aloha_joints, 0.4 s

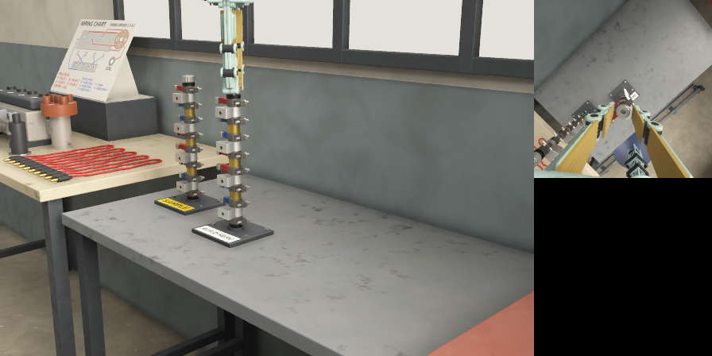R joints 34 30 108 0 41 -163, 617 -404 1067, 0 0 -100, -78 -63 0, 44. Torso joints 162. Camera -299 -1497 1227, 66 71 -26, 73 -68 -1
[0.601, 0.529, 1.889, -0.005, 0.722, -2.846, 0.25, 0.162]

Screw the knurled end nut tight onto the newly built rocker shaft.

[0.601, 0.529, 1.889, -0.005, 0.722, -2.846, 0.13, 0.162]
